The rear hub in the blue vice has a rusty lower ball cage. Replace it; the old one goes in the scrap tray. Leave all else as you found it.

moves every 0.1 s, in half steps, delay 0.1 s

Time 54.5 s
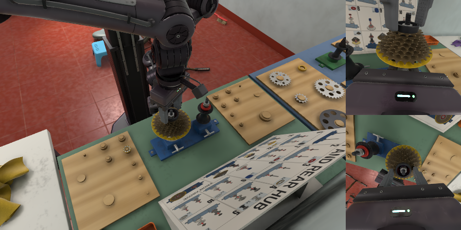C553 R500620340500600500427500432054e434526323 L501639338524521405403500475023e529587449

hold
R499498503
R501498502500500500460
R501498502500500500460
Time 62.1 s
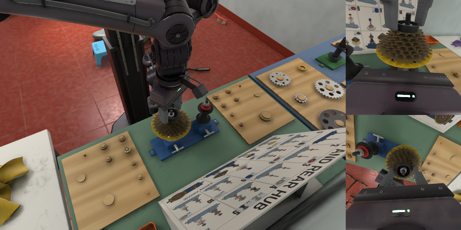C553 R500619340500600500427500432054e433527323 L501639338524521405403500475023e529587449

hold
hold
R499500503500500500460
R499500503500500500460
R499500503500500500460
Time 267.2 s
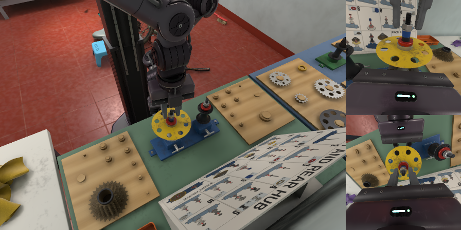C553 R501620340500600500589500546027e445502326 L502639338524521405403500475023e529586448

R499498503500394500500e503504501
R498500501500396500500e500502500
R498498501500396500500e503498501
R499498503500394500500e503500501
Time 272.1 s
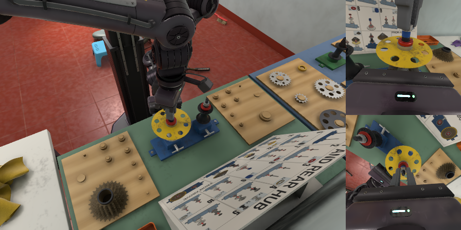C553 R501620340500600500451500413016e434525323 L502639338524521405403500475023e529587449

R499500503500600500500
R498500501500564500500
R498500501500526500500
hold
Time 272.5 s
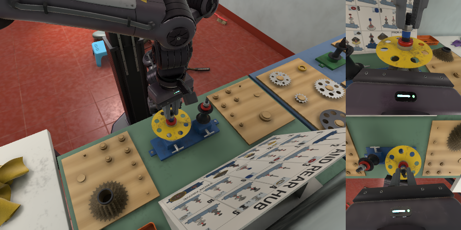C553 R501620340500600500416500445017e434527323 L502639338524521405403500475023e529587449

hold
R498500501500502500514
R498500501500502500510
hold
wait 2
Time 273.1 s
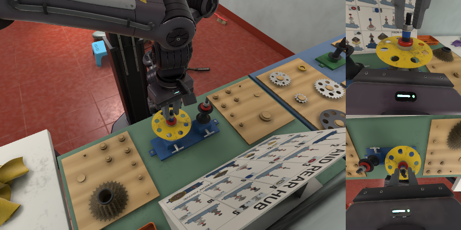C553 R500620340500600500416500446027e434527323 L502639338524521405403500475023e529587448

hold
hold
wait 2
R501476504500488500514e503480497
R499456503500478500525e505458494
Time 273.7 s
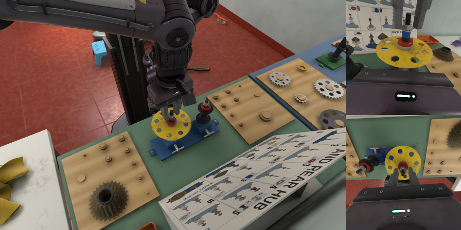C553 R501618340500600500418500443027e434525322 L501639338524521405403500475023e529587449

R494454495500474500500e496454493
R486462488500472500527e487460493
R473474475500468500500e477466493
R463486461500466500500
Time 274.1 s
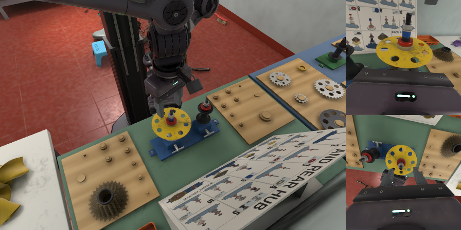C553 R498610337500600500432500427054e431516321 L502639338524521405403500475023e529587449

R456496455500464500500
R453500452500464500500
R454502454500466500500
R455502456500466500500
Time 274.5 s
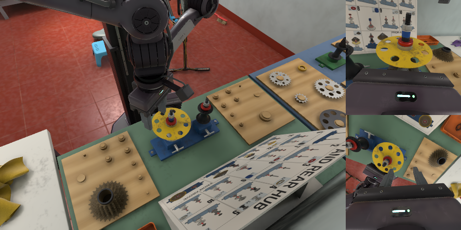C553 R488610326500600500454500411054e420513320 L501639338524521405403500475023e529587449

R457504457500464500500
R457506457500464500500
R460508458498464501500e471488501
R460508460498464501500e475486501
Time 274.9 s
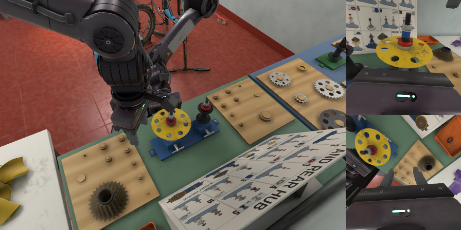C553 R478612316500600500480500402054e411511320 L501639338524521405403500475023e529587449

R463510461500466500500
R463512463500466500500
R463514463498464501500
R466516467498464501500
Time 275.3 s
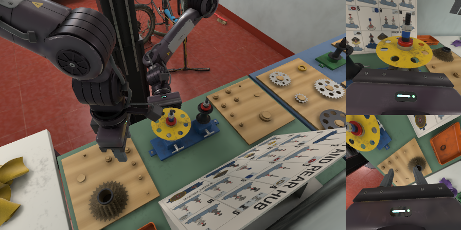C553 R470615307500600500507500400054e406510320 L501639338524521405403500475023e529587448

R469520468500464500500
R470522470500464500500
R472524471500466500500
R473526473500466500500
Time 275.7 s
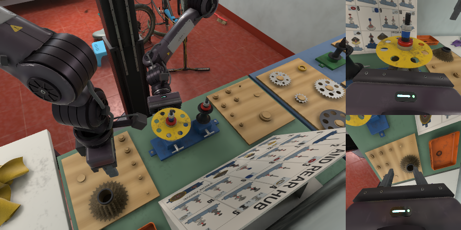C553 R463620300500600501534501406054e404511321 L501639338524521405403500475023e529587448

R476528476497464499500
R476532478498464501500
R479536479500464500500
R482538483500464500500
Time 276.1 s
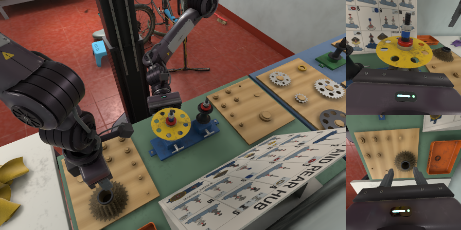C553 R458628294500600501558500419054e404514321 L501639338524521405403500475023e529587449

R485542486498466501500e509526501
R486546490500466500500e509534501
R489550493499464498500e511538501
R492552494498464501500e521540500
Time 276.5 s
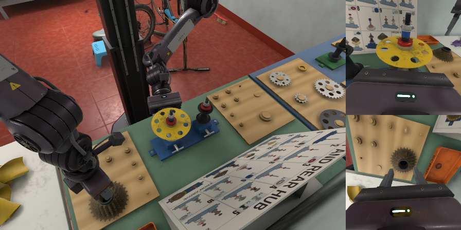C553 R455638291500600501578500437054e406520321 L501639338524521405403500475023e529587449

R497550497498470501500e523538501
R500542500499476498500e514536504
R501522504
R499504504498496501500
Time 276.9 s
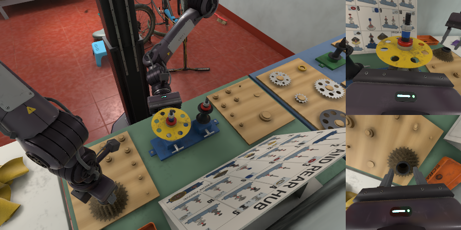C553 R454647290500600501588500452054e408527321 L501639338524521405403500475023e529587449

hold
R501498502
hold
hold
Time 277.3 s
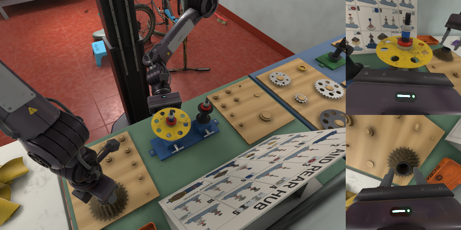C553 R454647290500600500588500453054e408527321 L501639338524521405403500475023e529587449

R499506503
R497514503
R497516503
R499514504
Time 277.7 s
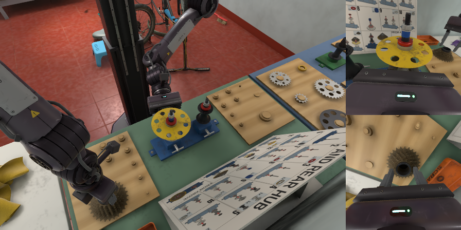C553 R454650290500600500588500453054e409528322 L501639338524521405403500475023e529587449

R501508504
hold
hold
R501498502500500500460
R501498502500500500460
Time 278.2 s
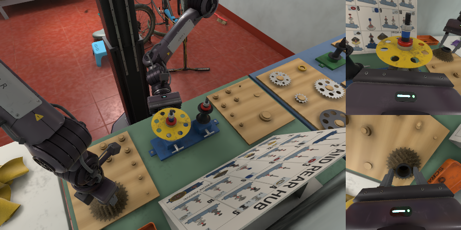C553 R454651290500600500588500453054e410529322 L501639338524521405403500475023e529587449

R499498504500500500460
hold
R501496502
R501496502500500500460
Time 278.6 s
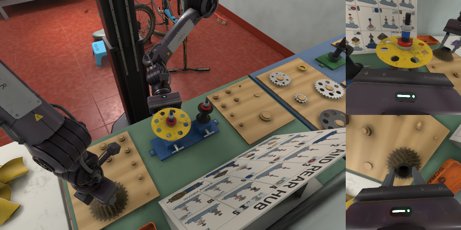C553 R454651290500600500588500453043e410529322 L501639338524521405403500475023e529587449

R501496502500500500490
R501496502500500500490
R501496502500500500490
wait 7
R501494504
hold
hold
hold
R501472504500490500500
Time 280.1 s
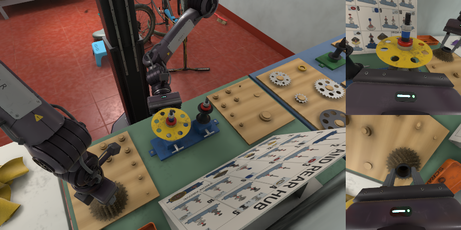C553 R454651290500600501588500453043e410529322 L501639338524521405403500475023e529587449

R501448504500480500500
R504432505498472501500
R505424509498466501500
R510422512500464500500
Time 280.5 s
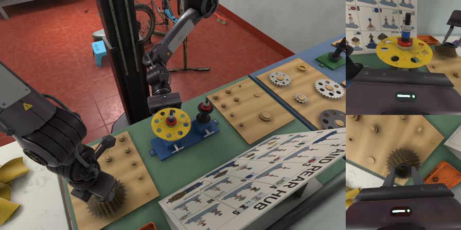C553 R454641291500600500595500468043e405520321 L501639338524521405403500475023e529587449

R513428515502464499500e484468501
R516436518500464500500
R517438520500466500500
R520442523500466500500
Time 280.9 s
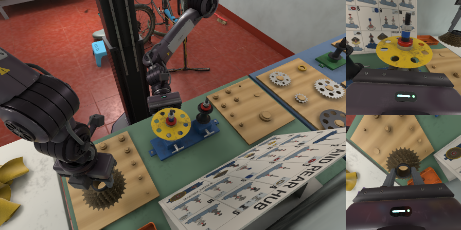C553 R457626294500600500600500495043e402513321 L501639338524521405403500475023e529587449

R523446526500464500500
R526450530500464500500
R529452533500464500500
R530456535500464500500
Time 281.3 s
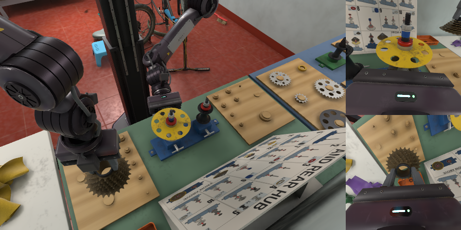C553 R462615299500600500597500523043e402507321 L501639338524521405403500475023e529587449

R532460536500464500500
R536464541500464500500
R537466543500466500500
R539470544500466500500e531482499
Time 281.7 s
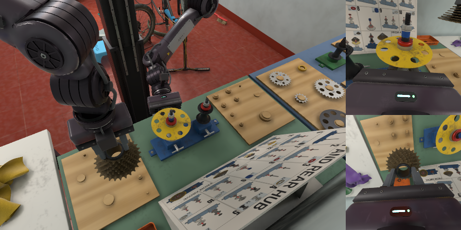C553 R469607307500600500587500548043e406503321 L501639338524521405403500475023e529587449

R542474546500464500500e535478499
R543478549500464500500e540480500
R545478551500464500500
R548482554500464500500
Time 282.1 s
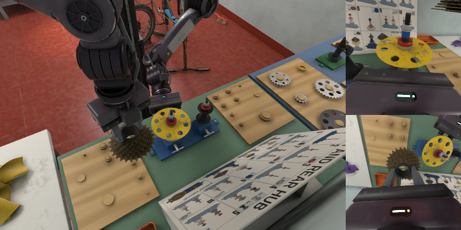C553 R478603316500600500571500570043e414499321 L501639338524521405403500475023e529587449

R551484555500464500500
R550488560500466500500
R553490561500466500500
R552494559500464500500
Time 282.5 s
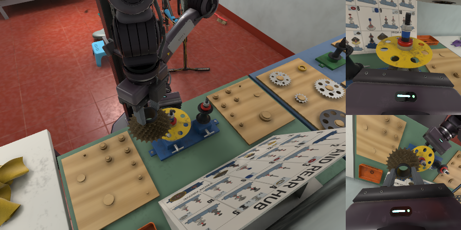C553 R490600328500600500549500587043e426497322 L501639338524521405403500475023e529587449

R552500557500464500500
R542510546499468498500
R527522533499472498500
R512538517500474500500e532512507
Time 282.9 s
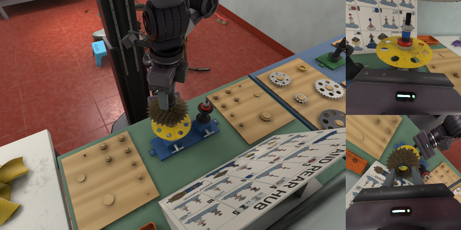C553 R500602339500600500525500597043e437499324 L502639338524521405403500475023e529587449

R502548506500476500500
R498548501500478500500
R498538501500482500500
R499520503500488500500
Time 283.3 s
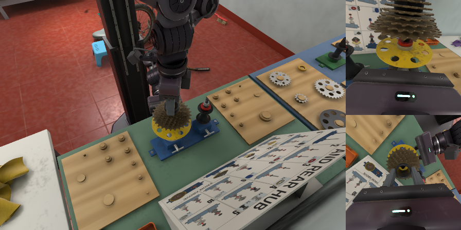C553 R501613340499600500508500600043e442503324 L502639338524521405403500475023e530587449

hold
hold
hold
hold
hold
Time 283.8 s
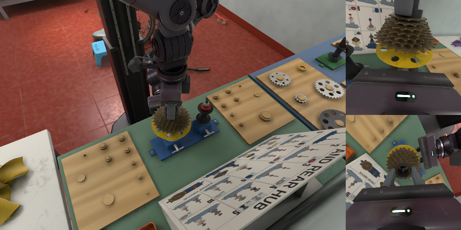C553 R501615340499600500504500600043e442503325 L502639338524521405403500475023e530587449

R498498501
hold
R497498503
hold
hold
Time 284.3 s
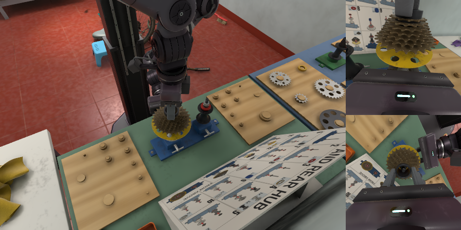C553 R501615340499600500504500600043e442504324 L502639338524521405403500475023e530587449

hold
R501502502
R501508502
R499510503
R499510503
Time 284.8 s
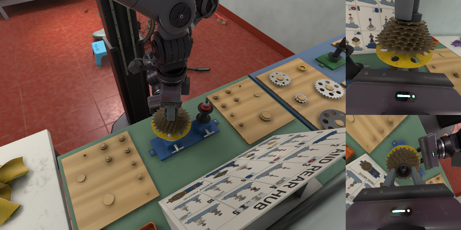C553 R501617340499600500504500600043e442505325 L502639338524521405403500475023e529587449

R499510503
R499510503
hold
hold
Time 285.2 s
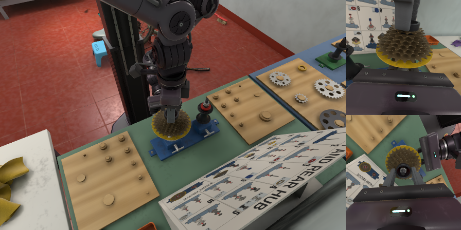C553 R501619340500600500504500600043e443506325 L502639338524521405403500475023e530587449

hold
hold
R498500501500546500500
R498500501500592500500
R498500501500606500500
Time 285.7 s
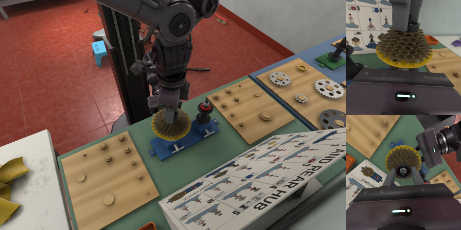C553 R501619340500600500537500593043e441510324 L502639338524521405403500475023e530587449

R499500503500606500500e487530493
R499500503500608500500
R499500503500608500500
R499500503500606500500
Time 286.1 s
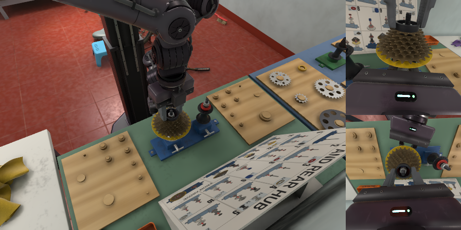C553 R501620340500600500593500536043e438516323 L502639338524521405403500475023e530587449

R499500503500608500500e489530499
R498500501500608500500
R498500501500606500500
R499500503500606500500e494524502
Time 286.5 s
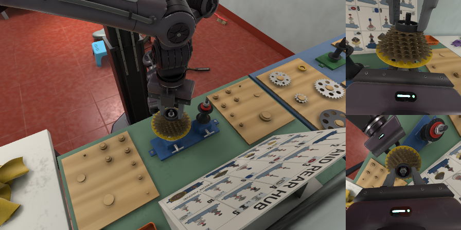C553 R501620340500600500590500457043e435523322 L501639338524521405403500475023e529587448

R499500503500608500500e503506501
R499500503500608500500e500502500
R501500502500606500500e498508501
R498500501500606500500e503502501
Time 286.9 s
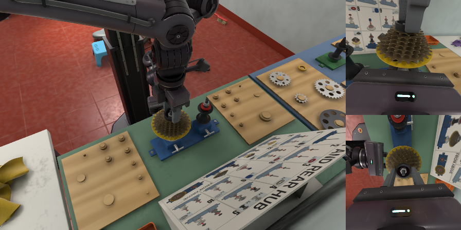C553 R501620340500600500530500404043e434525323 L502639338524521405403500475023e529587448

R498500501500608500500e500500500
R499500503500608500500e504498501
R499500503500608500500 L499498503498500501500
R499500503500606500500e499518503
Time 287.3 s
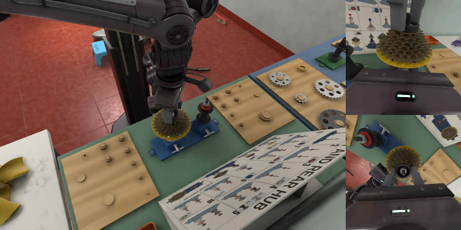C553 R501620340500600500450500413043e434525323 L501639338524521405403500475023e529587448

R498502501500600500514
R498502501500562500511
hold
R498502501500502500500
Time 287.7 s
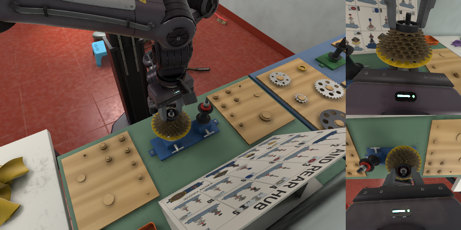C553 R501620340500600500416500446043e433528323 L501639338524521405403500475023e529587448

hold
hold
hold
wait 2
R501498504500454500500
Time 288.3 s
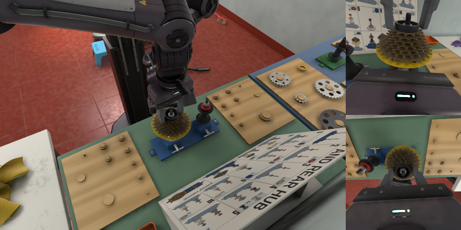C553 R501620340500600500416500446054e433528323 L502639338524521405403500475023e529587448

R501498504500408500500e508476498
R499498503500392500500
R498498501500390500500
R499498503500390500500e510472499
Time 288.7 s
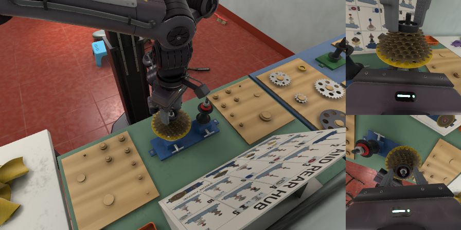C553 R501620340500600500466500406054e435523322 L501639338524521405403500475023e529587448

R501498502500390500500
R499496503500390500500
R499498503500392500500e513468502
R499498503499392498500
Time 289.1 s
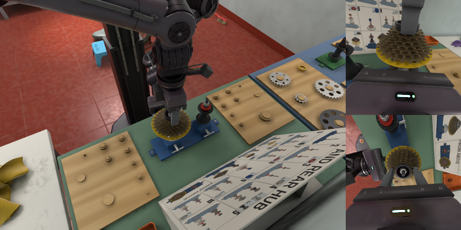C553 R501620340500600500547500412054e438517323 L501639338524521405403500475023e529587448

R499498503500390500500
R499498503500390500500
R500498500499390498500e519468509
R498498501500390500500
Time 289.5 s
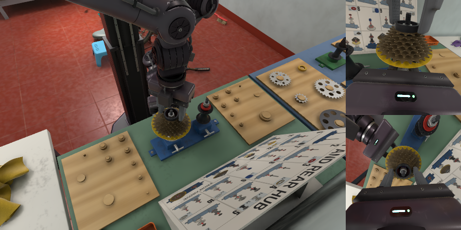C553 R501620340500600500597500476054e441510324 L501639338524521405403500475023e530587449

R499496503500390500500
R499496503500392500500e520466510
R499498503500392500500
R500498500499390498500e516478510
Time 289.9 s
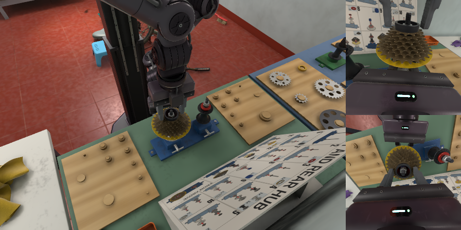C553 R501619340499600500583500556054e445502326 L501639338524521405403500475023e529587448

R498500501499390498500e508488506
R498498501500390500500e503498501
R499498503500390500500e499508498
R499498503500392500500e503498501
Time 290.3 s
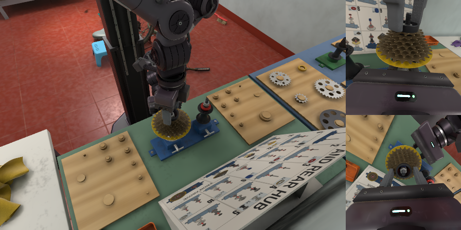C553 R501619340500600500514500599054e446501326 L501639338524521405403500475023e529587448

R499498503500392500500e503498501
R499498503500390500500e500502500
R499498503500390500500e500498500
R499498503500390500500e500500500
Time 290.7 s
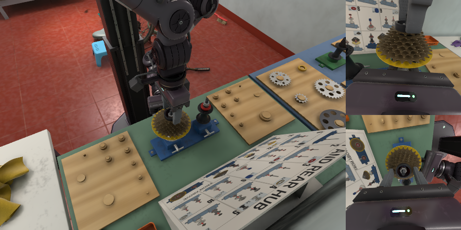C553 R501620340500600500436500577054e446500327 L501639338524521405403500475023e529587448

R501498502500398500500
R499500503500436500500
R499498503
hold
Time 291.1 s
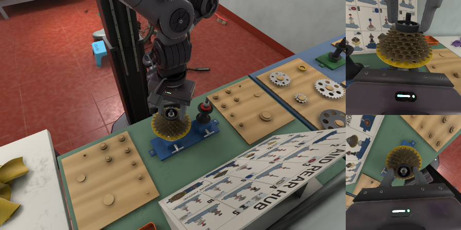C553 R501620340500600500404500528054e447499328 L501639338524521405403500475023e529587448

R498498501500500500460
R498498501500500500460
R499498503500502500460
hold
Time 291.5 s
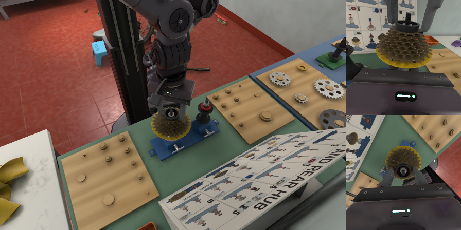C553 R501619340500600500404500528053e447499328 L501639338524521405403500475023e529587449

R499500503500500500460
R501500502500500500490
R499500503500500500490
R499500503500500500490
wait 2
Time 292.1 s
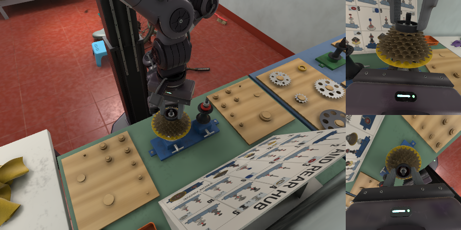C553 R501619340500600500404500528042e447499328 L501639338524521405403500475023e529587449

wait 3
R499500503500546500500
R499500503500592500500
R498500501500608500500
R498500501500610500500
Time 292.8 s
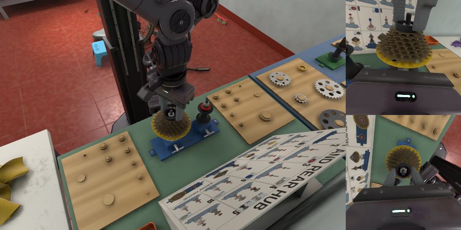C553 R501619340500600500433500574042e444504325 L501639338524521405403499475023e529587449

R498500501500610500500
R501500502500610500500 L501498502499500498500
R501500502500610500500
R501500502500608500500
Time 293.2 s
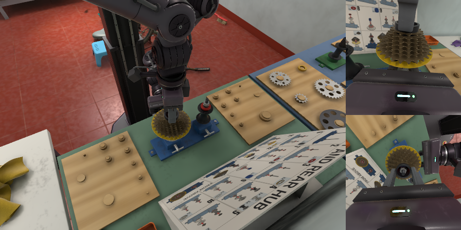C553 R501619340500600500510500599042e440512323 L501639338524521405403500475023e530587449

R501500502500608500500
R500500500500610500500
R500500500500610500500e487526498
R500500500500610500500
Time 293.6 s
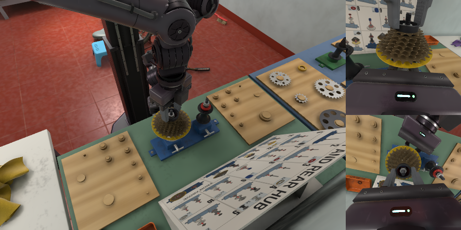C553 R501619340500600501581500559042e437519322 L502639338524521405403500475023e530587449

R501500502498608501500 L499498503
R499500503498608501500
R498500501500610500500e496516501
R498500501500610500500e500502500
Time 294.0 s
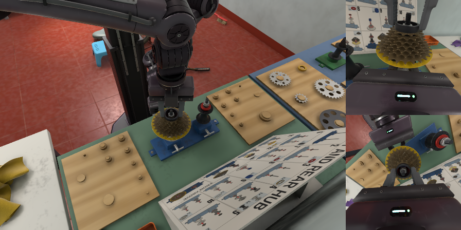C553 R501619340500600500598500480042e434524322 L502639338525521405403500475023e529587448

R498500501500610500500e503504501
R498500501500610500500e504498501
R498500501500608500500
R499500503501608502500e504498501
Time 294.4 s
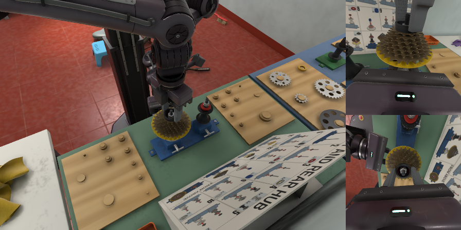C553 R501619340501600500551500414042e434525322 L501639338525521405403501475023e529587448

R499500503501610502500
R499500503500610500500e504496501
R499500503500608500500
R499500503500608500500e503504501
